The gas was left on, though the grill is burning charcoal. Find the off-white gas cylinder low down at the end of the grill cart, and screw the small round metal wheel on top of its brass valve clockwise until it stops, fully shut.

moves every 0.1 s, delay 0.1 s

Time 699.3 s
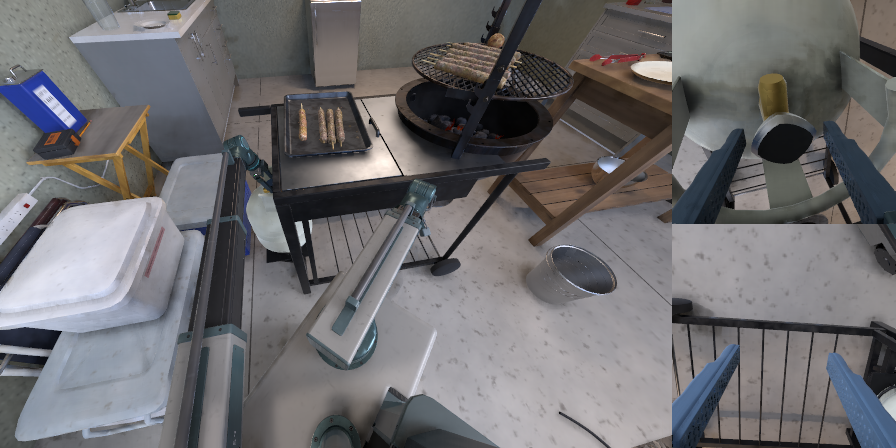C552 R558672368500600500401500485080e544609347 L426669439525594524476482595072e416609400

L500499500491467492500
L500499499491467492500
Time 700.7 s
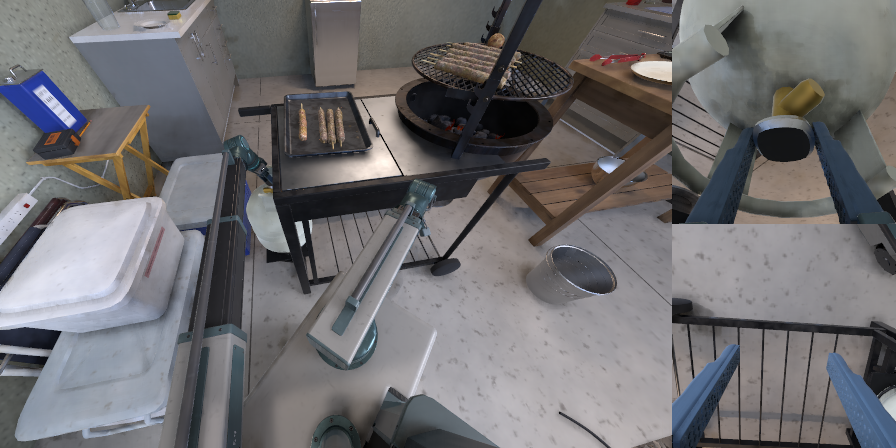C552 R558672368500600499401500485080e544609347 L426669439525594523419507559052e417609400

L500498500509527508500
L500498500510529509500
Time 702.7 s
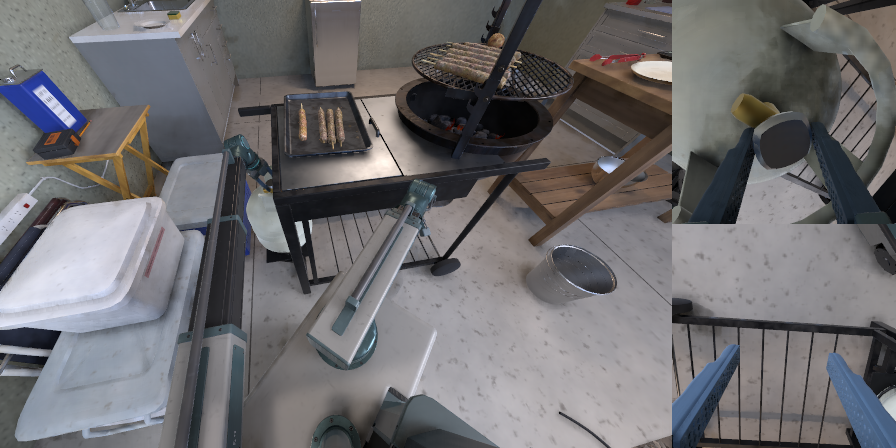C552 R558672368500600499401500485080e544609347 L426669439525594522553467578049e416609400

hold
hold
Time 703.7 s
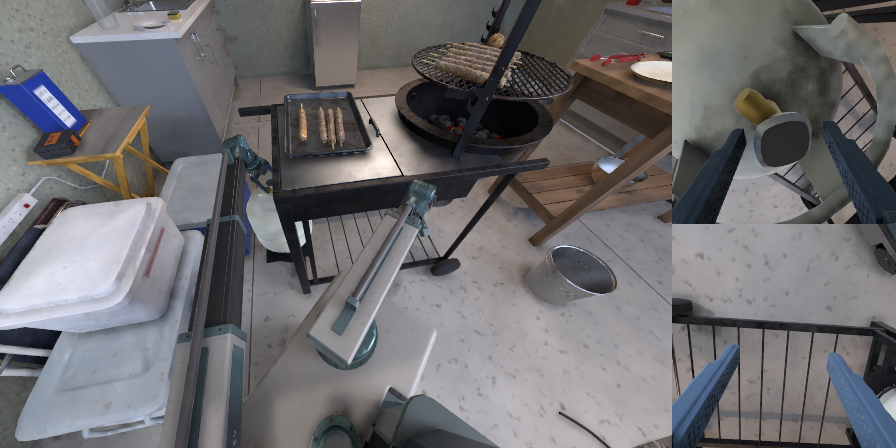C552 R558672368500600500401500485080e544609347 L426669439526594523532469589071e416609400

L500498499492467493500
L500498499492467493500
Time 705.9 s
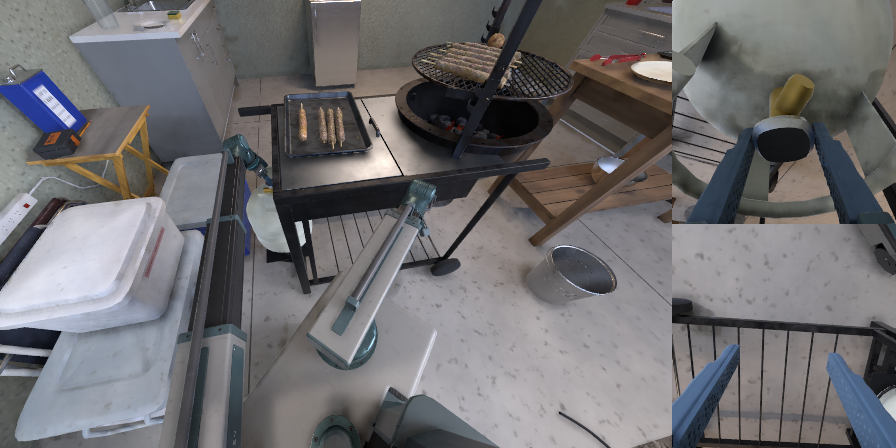C552 R558672368500600499401500485080e544609347 L426669439527594521438500579052e416609401

L499497500511528509500
L500497499510529508500
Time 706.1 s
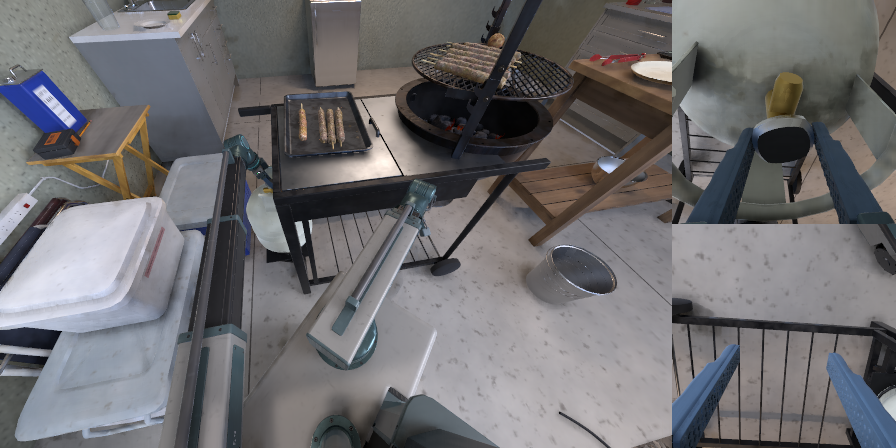C552 R558672368500600500401500485080e544609347 L426669439525594522456491589051e416609401

L500497499510528507500
L500497499509528507500
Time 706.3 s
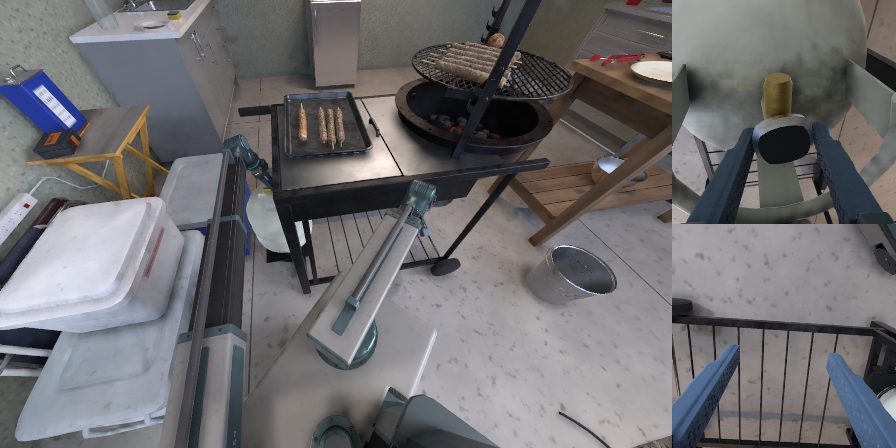C552 R558672368500600500401500485080e544609347 L426669439525594522476484596051e416609400

L500497499509529507500
L500497499509529507504
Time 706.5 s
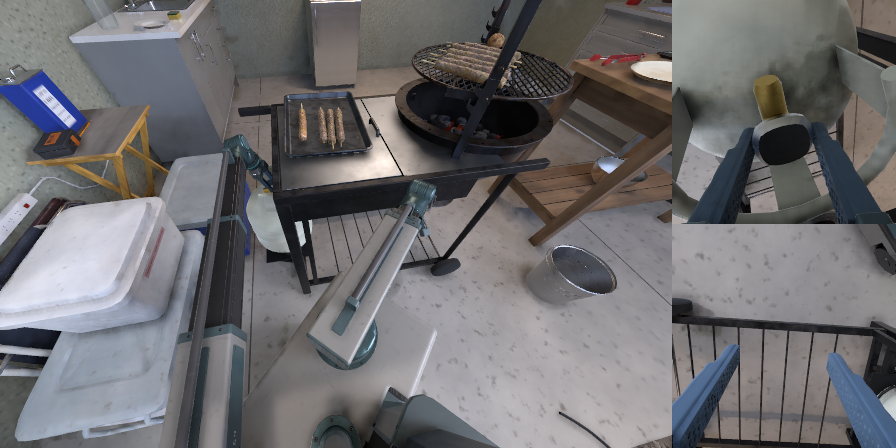C552 R558672368500600500401500485080e544609347 L426669439525594522497478598050e416609401

L500497499509528506500
L500497499509528506500
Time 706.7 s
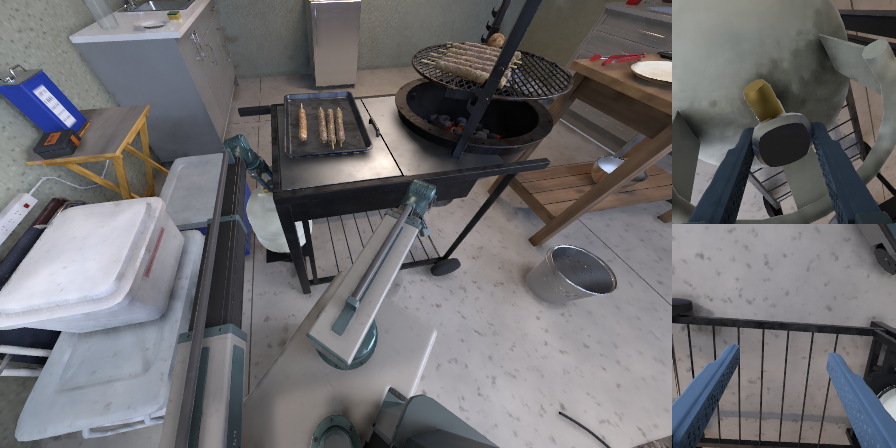C552 R558672368500600499401500485080e544609347 L426669439525594522519473594050e416609401

L500497499509528506500
L500497499508527506500
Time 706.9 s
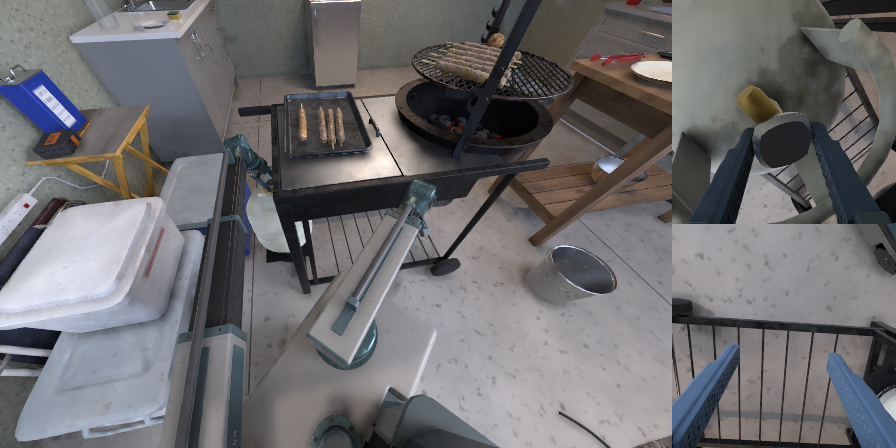C552 R558672368500600500401500485080e544609347 L426669439525594522539469587050e416609401

L500497499507524505500
L500497499505519504500
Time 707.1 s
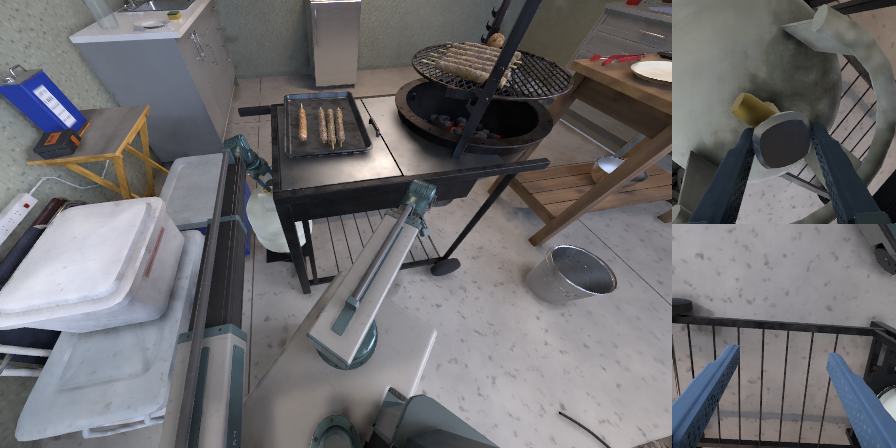C552 R558672368500600500401500485080e544609347 L426669439525594522556467576049e416609401

L500497499503511502500
hold
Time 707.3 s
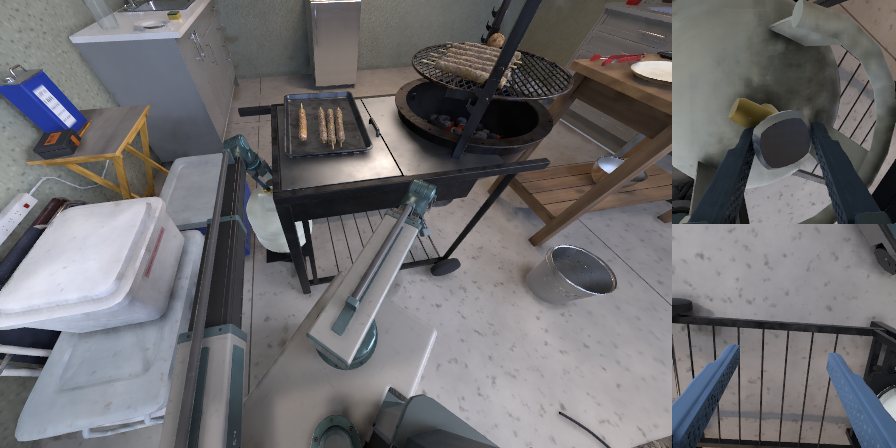C552 R558672368500600499401500485080e544609347 L426669439526594523565466568050e416609400

hold
L499498499500502500522
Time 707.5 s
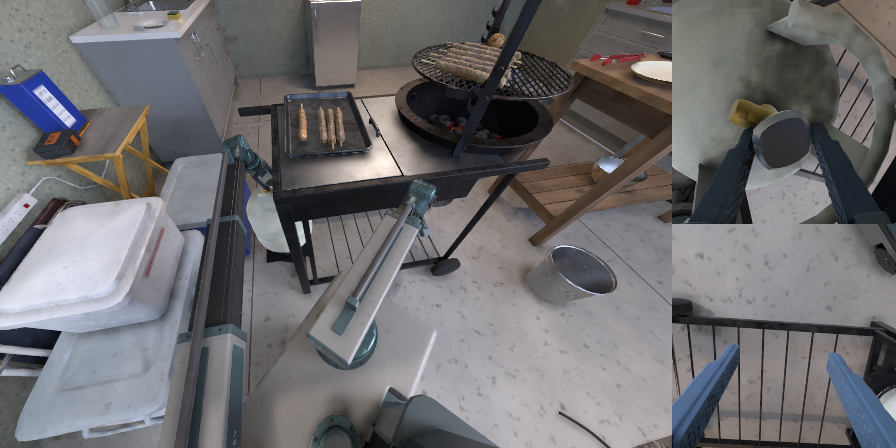C552 R558672368500600499401500485080e544609347 L426669439526594523566466567049e416609400

hold
hold
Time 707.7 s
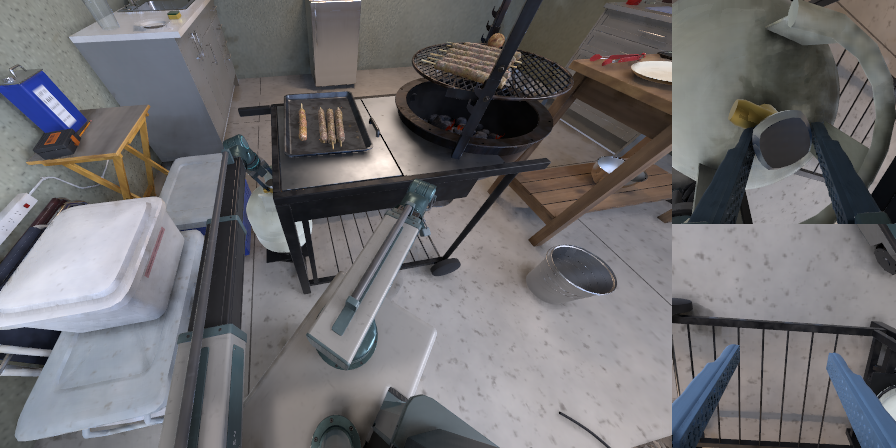C552 R558672368500600499401500485080e544609347 L426669439526594522566466567049e416609400

hold
hold
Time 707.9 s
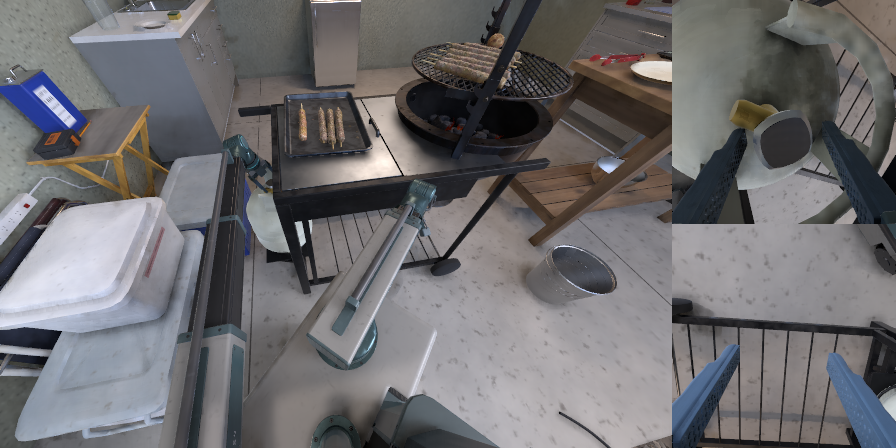C552 R558672368500600500401500485080e544609347 L426669439526594522567466566071e416609401

hold
L500498500500499500500
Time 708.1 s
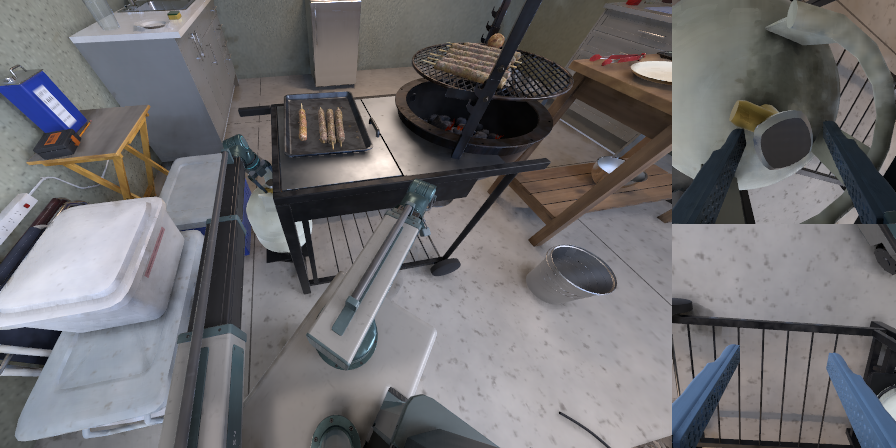C552 R558672368500600500401500485080e544609347 L426669439526594522567466566071e416609401

L500498500500492499500
L500497500500485498500
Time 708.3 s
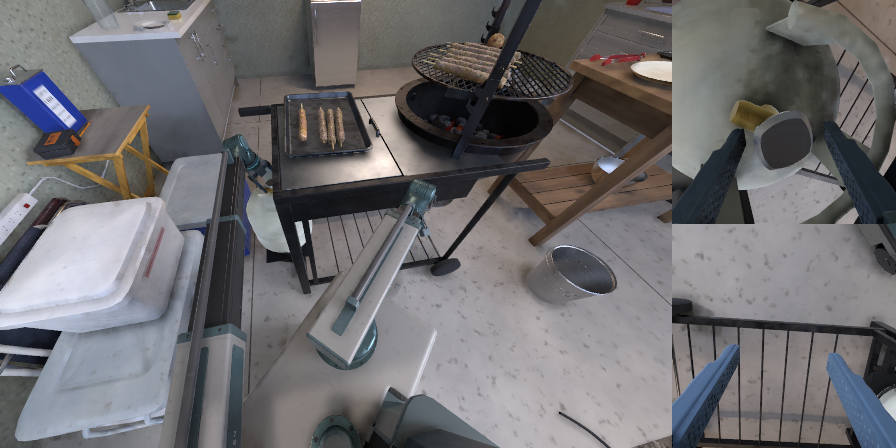C552 R558672368500600500401500485080e544609347 L426669439526594522565466568071e416609401

L499496500499478496500
L497496501499472495500
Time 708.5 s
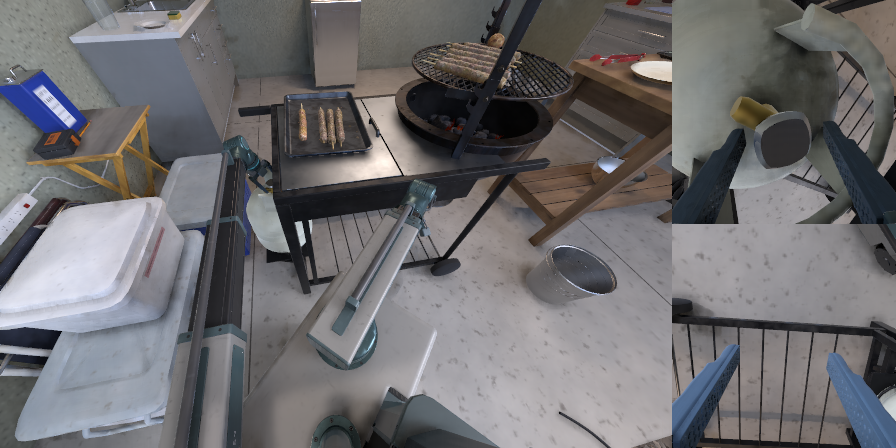C552 R558672368500600500401500485080e544609347 L426668439525593526555465576071e416609399

L492495501500470494500
L487495501501471493500
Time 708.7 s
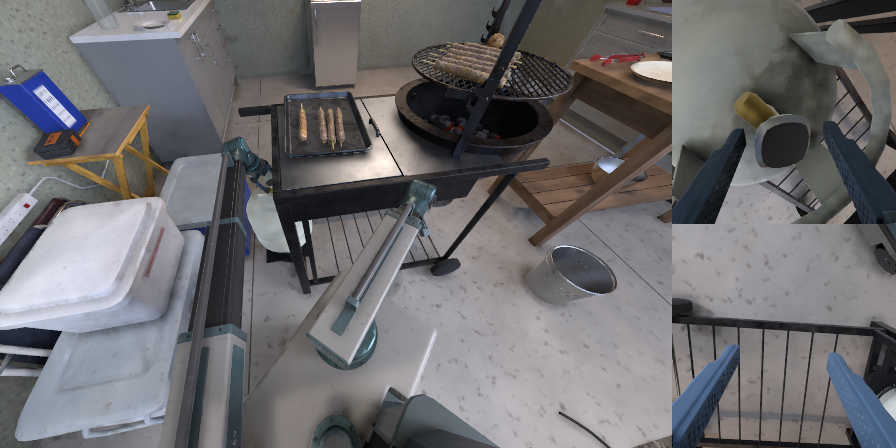C552 R558672368500600500401500485080e544609347 L424668440522592531530463588071e417609396

L475494499502472493500
L464493496503475493509
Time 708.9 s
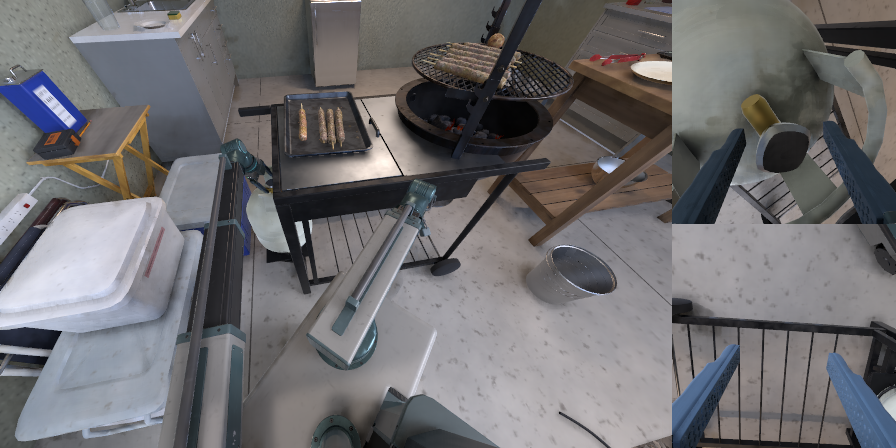C552 R558672368500600500401500485080e544609347 L421667440520591535514462591071e416609394

L458492492505482494500
L456491490505488495500
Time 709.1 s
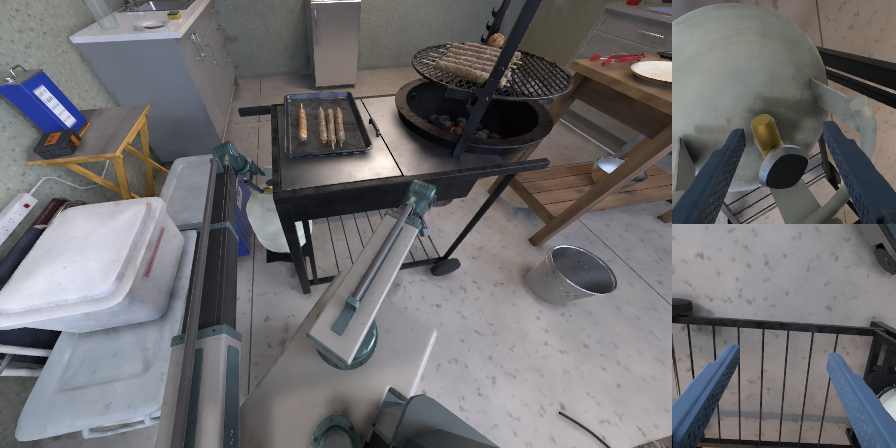C552 R558672368500600500401500485080e544609347 L413666439518589541496459591071e411609390

L457492489505493496500
L458492489505495498500
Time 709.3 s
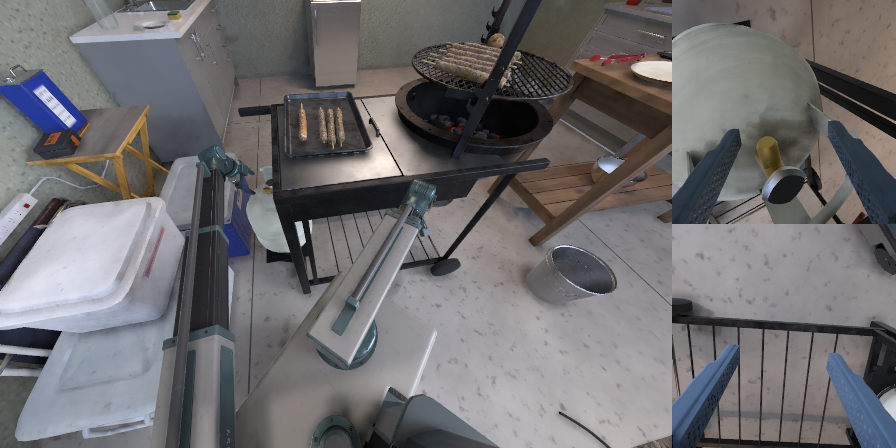C552 R558672368500600500401500485080e544609347 L403664437518587546488456589080e403609385

L465493491505498499500
L472494493503500499500
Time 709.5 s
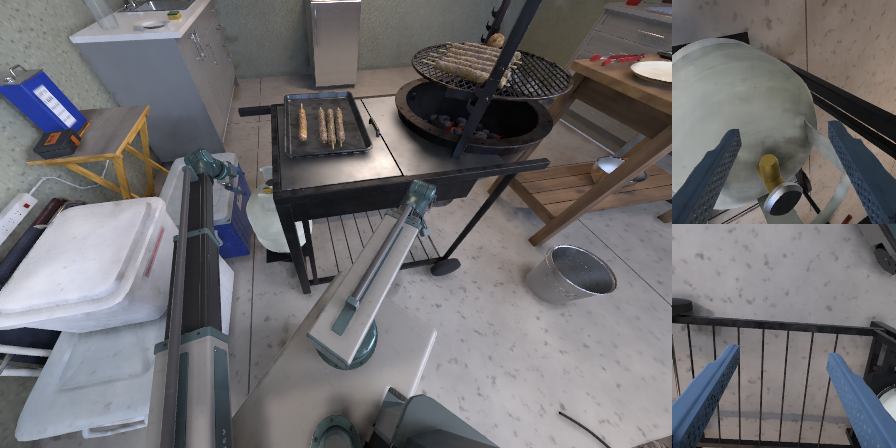C552 R558672368500600500401500485080e544609347 L395663435518585550485453587080e395609381

L484496496502500499500
hold
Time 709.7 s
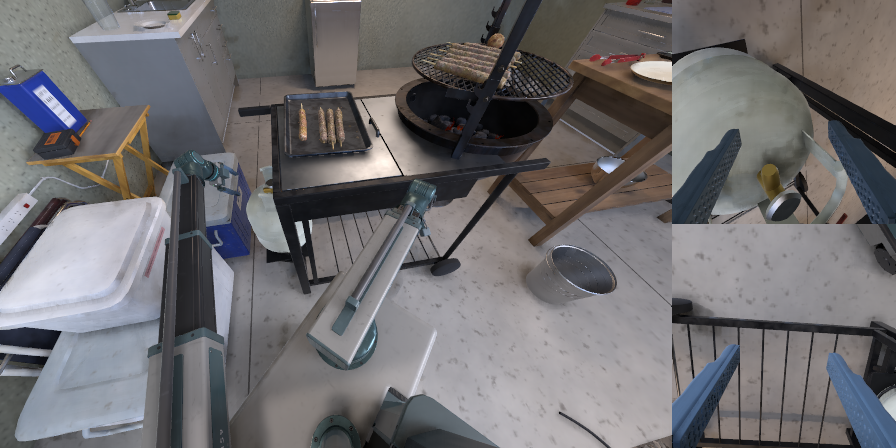C552 R558672368500600500401500485080e544609347 L389662433519584551484451586080e388609378

hold
hold
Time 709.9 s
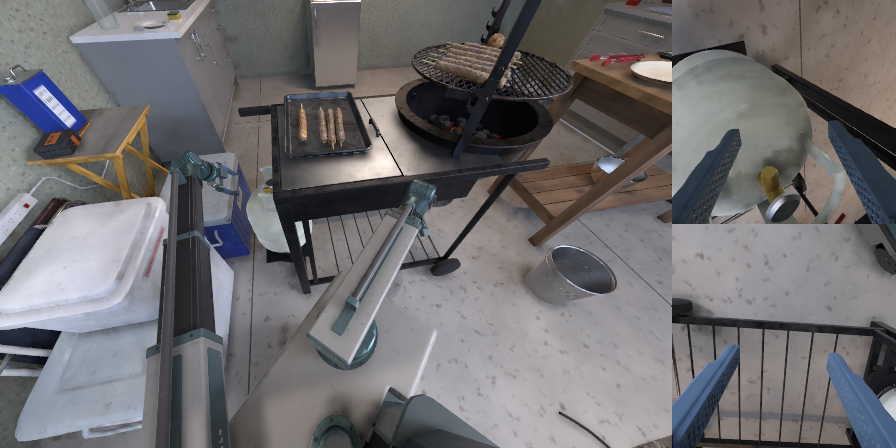C552 R558672368500600500401500485080e544609347 L389662433519584552484451586080e388609378

hold
hold
